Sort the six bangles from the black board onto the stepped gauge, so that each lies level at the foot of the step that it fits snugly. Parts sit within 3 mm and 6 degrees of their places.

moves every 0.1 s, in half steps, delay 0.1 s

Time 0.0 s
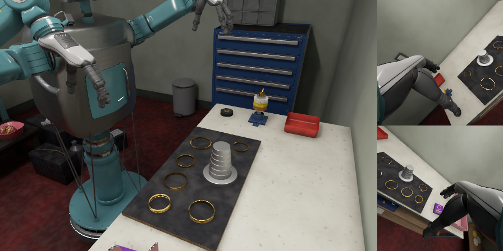C531 R445563386500600500584500446096t515488623i521606624m504606625e366553379 L520543471500600500416500554096t515512623i521394624m504394625e508525551

hold
R500502500 L500502500
Re496496501 Le500496503
Re490488503 L502502499e499492506
R500500500e487482506 Le498486507
R500502500e484478505 L500502500e499484508
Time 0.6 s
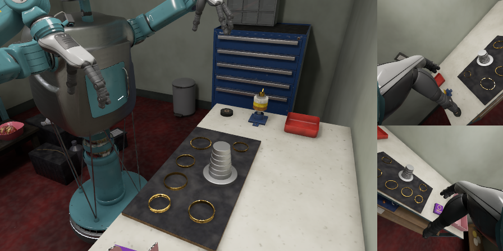C531 R445563386500600500584500446096t515488623i521606624m504606625e365552379 L520543471500600500416500554096t515512623i521394624m504394625e507524551

Re481474508 Le498482510
Re482474507 Le498480510
Re482474507 Le498480510
Re482472507 L500500500e498480510
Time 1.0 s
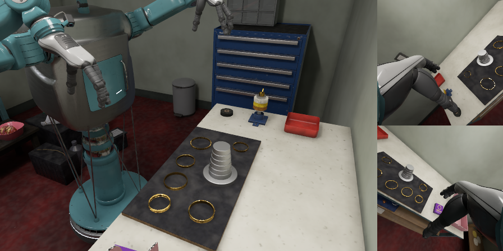C531 R445563386500600500584500446096t515488623i521606624m504606625e361547380 L520543471500600500416500554096t515512623i521394624m504394625e507520553

R500500500e485472507 Le498480507
Re485472507 L500500500e496478508
Re487474506 Le498480507
R498500501
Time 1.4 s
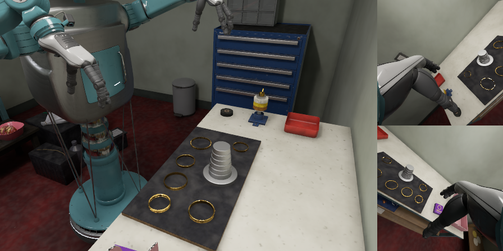C531 R445563386500600500584500447096t515488623i521606624m504606625e358541382 L520543471500600500416500554096t515512623i521394624m504394625e506516555

Re494490502 L500498500e498492504
hold
L500496500
hold
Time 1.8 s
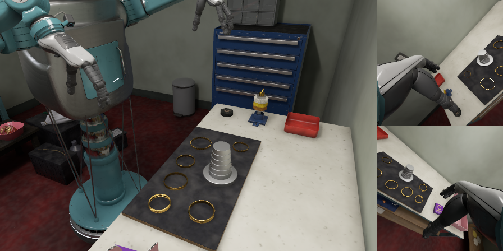C531 R445563386500600500584500446096t515488623i521606624m504606625e357538382 L520543471500600500416500554096t515512623i521394624m504394625e506514555

hold
hold
B504497500
B515491499
B528484498
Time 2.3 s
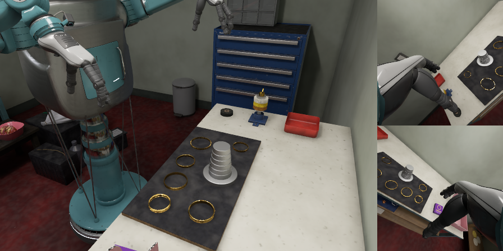C531 R445562386500600500584500446096t515488623i521606624m504606625e357538382 L521542471500600500416500554096t515512623i521394624m504394625e506514555

B539478498
B546473498
B550471497
B550471497
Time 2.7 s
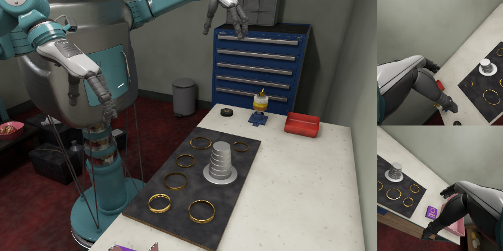C531 R454563367500600500584500446096t515488623i521606624m504606625e364538366 L530543451500600500416500554096t515512623i521394624m504394625e515514539

B546473498
B538478498
B527484498
B514491499
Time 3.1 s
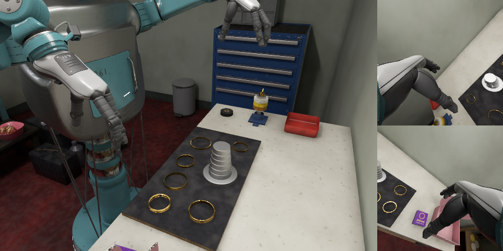C531 R463563346500600500584500445096t515488623i521606624m504606625e374538346 L540543430500600500417500555096t515512623i521394624m504394625e525514517

hold
hold
hold
hold
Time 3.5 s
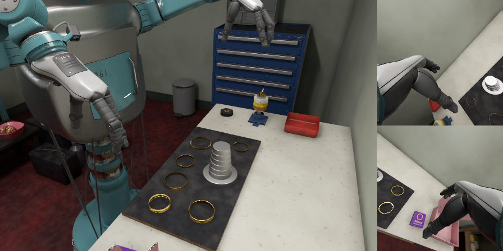C531 R463562345500600500584500445096t515488623i521606624m504606625e375538342 L540543429500600500417500555096t515512623i521394624m504394625e527514513

hold
hold
hold
hold
hold
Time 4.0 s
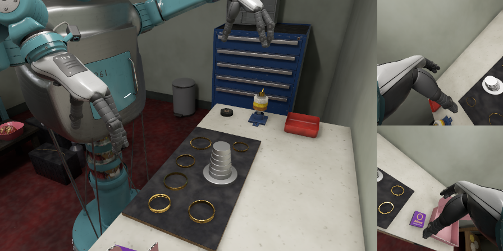C531 R463563345500600500584500445096t515488623i521606624m504606625e375538342 L540543429500600500417500555096t515512623i521394624m504394625e527514513

hold
L496504498500502503500
L493512495498504504500
L490522490498508507500
L484528487498512510500e510532497
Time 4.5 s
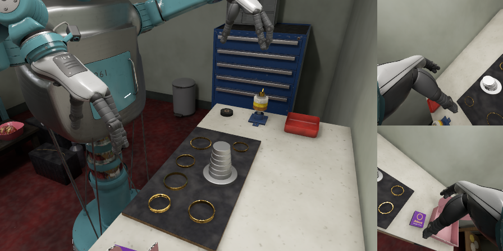C531 R463563345500600500584500445096t515488623i521606624m504606625e375538342 L539544428498600499418499557096t515512623i521394624m504394625e527515513

L477536485496514514500e513544494
L472542482496516517500e512548495
L466546481492520519500e512552495
L462548482491522520500e512562498
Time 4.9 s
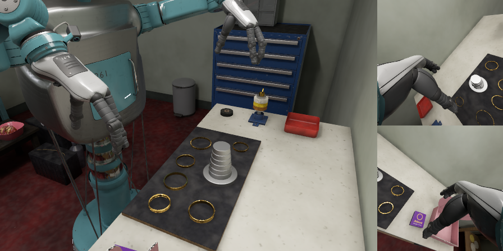C531 R463563345500600500584500445096t515488623i521606624m504606625e375539342 L534552424488599497425492566096t515512623i521394624m504394625e530522512

L460552483488522523500e510570502
L459554485486520527500e507576502
L457550486483520527500e504582507
L458548490480520526500e499586511
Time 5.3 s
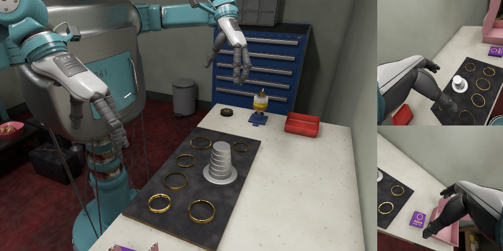C531 R463563345500600500584500445096t515488623i521606624m504606625e375538342 L524563420469595492438487577096t515512623i521394624m504394625e532537512

L459546495479518528500e493590516
L462544500477514529500e487592521
L464540504477512529500e480592526
L469538507476508527500e474590529
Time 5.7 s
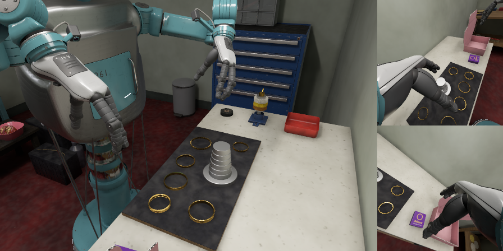C531 R463563345500600500584500445096t515488623i521606624m504606625e375538342 L515572419450585482451489586096t515512623i521394624m504394625e531555515

L476536512475504526500e467588535
L483534517475502523500e460584540
L489532522474498522500e456578541
L493530526475494520500e451572545
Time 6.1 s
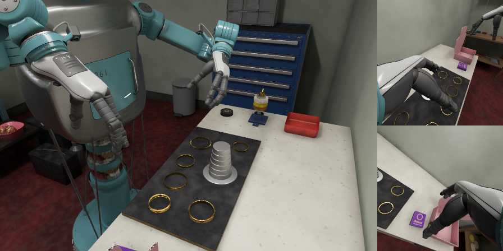C531 R463563345500600500584500445096t515488623i521606624m504606625e375538342 L510579422435570470455497589096t515512623i521394624m504394625e524574523

L498530530478492518500e448564547
L503530532481490515500e447554546
L505532535483488514500e446548547
L508530538485486510500e446540547
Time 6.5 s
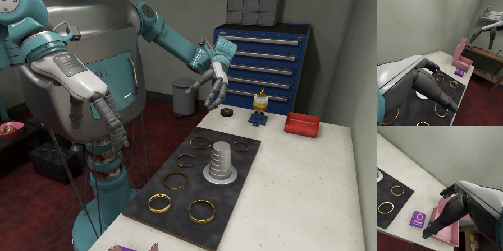C531 R463563345500600500584500445096t515488623i521606624m504606625e375538342 L510585428430556455449504586096t515512623i521394624m504394625e513588532

L508528538486486509500e447532546
L508526538489486506500e450526543
L509526536492486506500e452520539
L509524534494486505500e457514535
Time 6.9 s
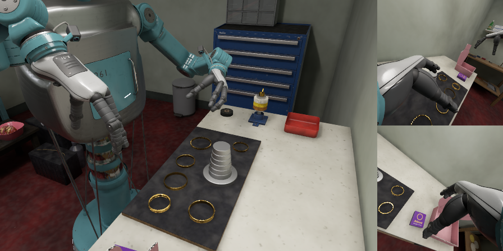C531 R463563345500600500584500445096t515488623i521606624m504606625e375538342 L512590435433547443440509579096t515512623i521394624m504394625e502595543

L507520531494488502500e464510532
L504518527497490500500e470506527
L503514523498492501500e474504522
L504510517498494501500
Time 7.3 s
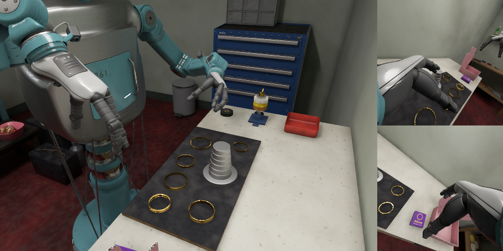C531 R463563345500600500584500445096t515488623i521606624m504606625e375538342 L513594441437544436433511573096t515512623i521394624m504394625e494597550

L503508513
L501506507500498500500
L501502502
hold
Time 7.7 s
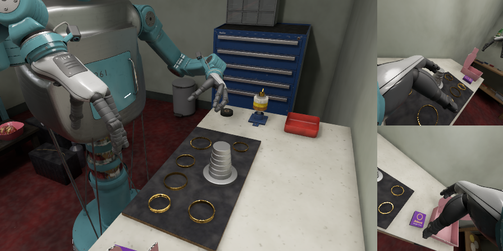C531 R463563345500600500584500445096t515488623i521606624m504606625e375538342 L514596444439544434431511571096t515512623i521394624m504394625e491597552

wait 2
R501502502
R507506505502498499500
R516512510505496496500
R525520518508492494500
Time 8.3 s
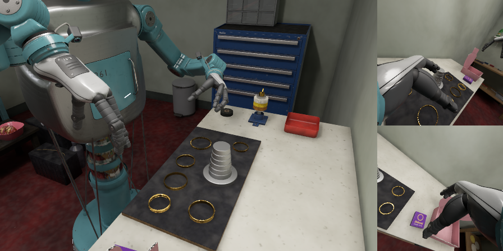C531 R464563346501600501584500446096t515488623i521606624m504606625e375539342 L514595443439544434431511571096t515512623i521394624m504394625e491597552

R536530528511490491500e516524497
R543538537514488489500e522532498
R548544546517488486500e519538498
R550548552521486485500e520542499
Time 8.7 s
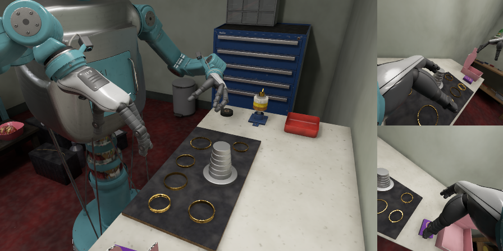C531 R473570352507599510588498452096t515488623i521606624m504606625e379543341 L514595443439544434431511571096t515512623i521394624m504394625e491597552

R551552562526486481500e521554504
R550552568530486480500e515558506
R545552571533488478500e513562510
R540548571536492478500e507568515
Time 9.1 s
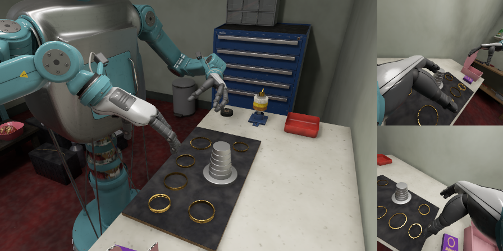C531 R484581366518594530592495461096t515488623i521606624m504606625e383553342 L514595443439544434431511571096t515512623i521394624m504394625e491597552

R534546570538494477500e501572520
R526540567538498477500e495570525
R520536559539500478500e490570529
R513530551538502480500e485566533
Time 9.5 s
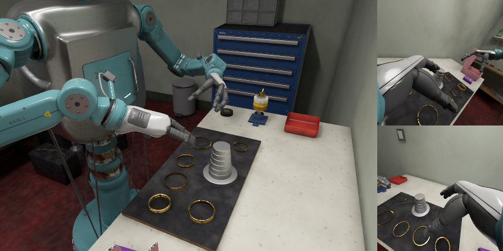C531 R491589382531578555592490462096t515488623i521606624m504606625e384568346 L514595443439544434431511571096t515512623i521394624m504394625e491597552

R509526542536506481500e481560534
R504522533532508482500e478552533
R500518526529508484500e477546532
R498514517524508488500e480538529
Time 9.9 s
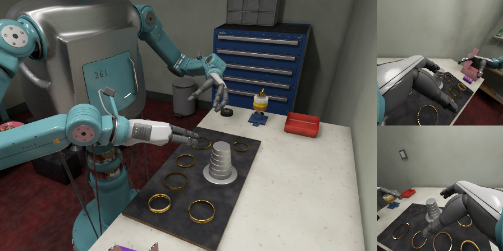C531 R493594391543557570589488456096t515488623i521606624m504606625e381581353 L514595443439544434431511571096t515512623i521394624m504394625e491597552

R497512513519508492500
R496510508515506493500
R498506504509504495500
hold
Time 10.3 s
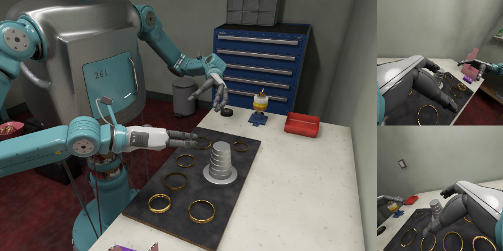C531 R493595393549544575586489450096t515488623i521606624m504606625e377587358 L514595443439544434431511571096t515512623i521394624m504394625e491597552

hold
R500504500 L500504500m500501500
R500518500t500506501i500494501m500494500 L500518500t500496501i500505501m500505500
R500540500t500511501i500489501m500488500 L498538501
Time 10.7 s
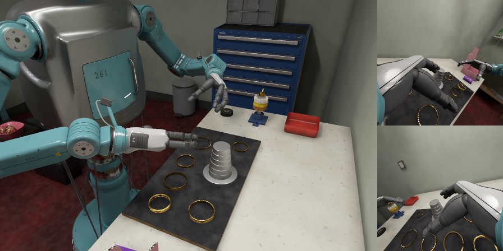C531 R493596393550544575586489450096t515488623i521606624m504606625e376587358 L514596443439544434431511571096t515512623i521394624m504394625e491598552

R500566500t500508501i500493501m500488500 L500566500i500505501m500505500
R498588501t500506500i500495500m500495500 L500588500t500494500i500505500m500505500
R498596501502500499500 L498598501t500496500i500503500m500501500
R500594500i500499500m500499500e513504500 L500594500t500492502i500504501m500502500
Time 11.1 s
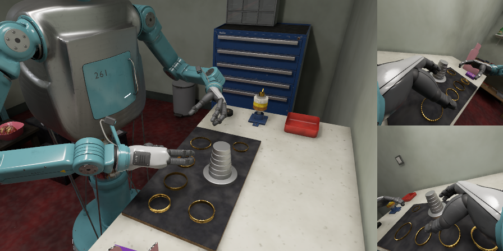C531 R493611394550544575586489450082t515498624i521596626m504595625e376589360 L514611444438543434431511572089t515506624i521402626m504401625e486601551

R500578497500502500500t500504500i500499500m500498500e509518514 L500578500t500499500i500501500
R500558500t500510501i500495501m500495500 L500556500t500491501i500506501m500504500
R499532498t500501500i500498500m500499500 L498530501t500485501i500509501m500506501
Lt500502499i500499499m500502500
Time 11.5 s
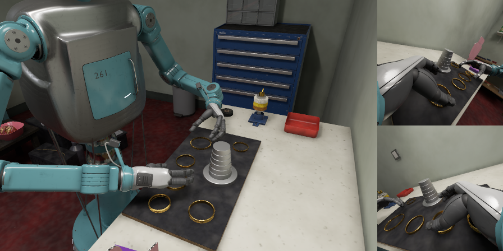C531 R493626394550543575585489449073t515504625i521592626m504592625e378592363 L514626444438543434431511572080t515499625i521406626m504403625e481605547

L500502500
Li500494499
Lm500499500
Rt500499500 L497508497
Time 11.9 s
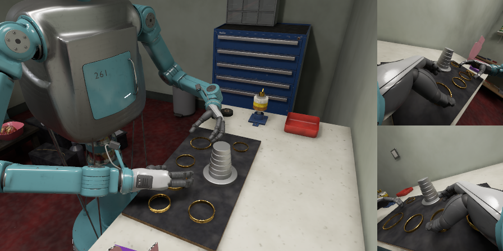C531 R493626393550543575585489449077t515501624i521593626m504593625e378594364 L514626444439544434431511572083t515502624i521404625m504404625e480606547

L495520497
L495528497
L497528497
L499522498
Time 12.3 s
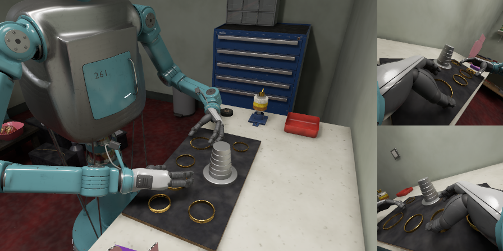C531 R493626393550543575585489449078t515500624i521593626m504593625e378594364 L513631443439544434431511572084t515503624i521404626m504404625e479607546

L500514500
L500508500
Lt499500500
Lt498500500
Lt497500500
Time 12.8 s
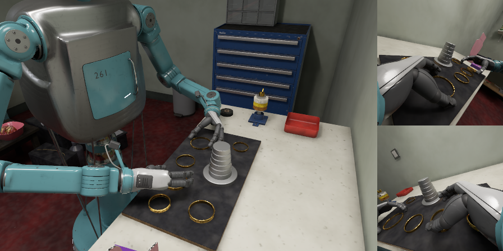C531 R493626393550543575585489449078t515500624i521593626m504593625e378594364 L513633443438543434431511572084t517503624i521404626m505404625e478607544

Lt497496500i500502500m499502500
Lt498494500i500507500m499508500
Li500510500m499510500
Lt498494500i500504500m500506500
L498502501t498494500i500504500m500505500
Lt499494500m499505500
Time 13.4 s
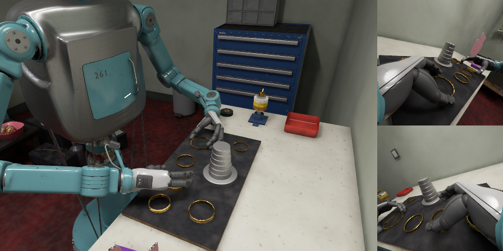C531 R493626393550543575585489449078t515500624i521593626m504593625e378594364 L513633443439543434431511571073t517498624i521412626m505408625e478607544

Lm499505500
Lt499497500i501500500m499501500
L500502500t499494501i500502500m499502500
hold
Lt499494500i500503500m499503500
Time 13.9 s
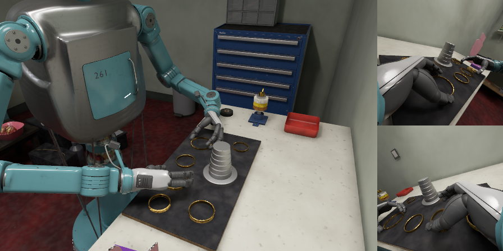C531 R493626393550543575585489449078t515500624i521593626m504593625e378594364 L513633443439543434431511572069t516495624i521414626m505409625e478607544

hold
hold
hold
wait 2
L502490499
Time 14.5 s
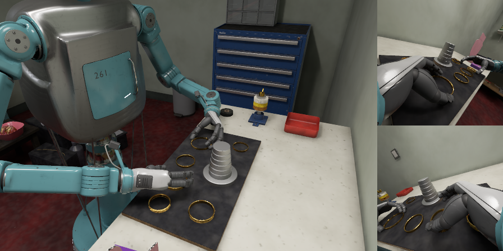C531 R493626393550543575585489449078t515500624i521593626m504593625e378594364 L513633443439543434431511572067t516494624i521416626m505408625e478607544

L502474496
L504458483501500502500t500495500i500501500m500506500
L510450471
L514436455503500503500
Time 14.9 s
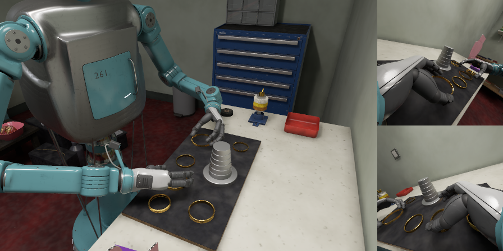C531 R493626393550543575585489449078t515500624i521593626m504593625e378594364 L513627441438544434431510572066t516494624i521417626m504408626e480606545

L517424442504500505500
L519420435504500505500
L522422433503500503500
L524434426503500503500
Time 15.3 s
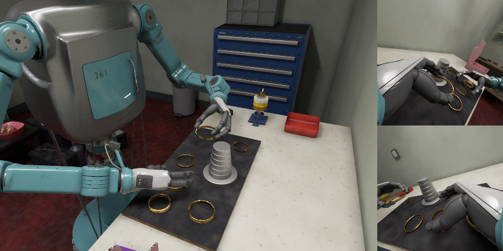C531 R493626393550543575585489449078t515500624i521593626m504593625e378594364 L517611428437543436431506572066t516494624i521417626m504409626e490604538

L527450416504500505500
L530474408505500503500
L529490406505500503500
L523500424
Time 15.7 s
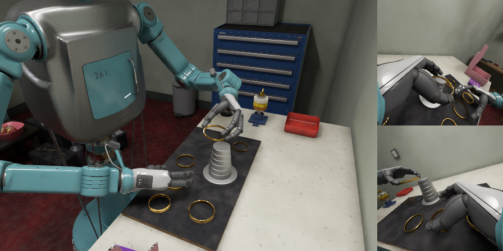C531 R493626393550543575585489449078t515500624i521593626m504593625e378594364 L523603410435544438431502573066t516494624i521417626m504409626e501601521

L515504449501498502500
L508504475t499494500m501505499
L504502492
hold
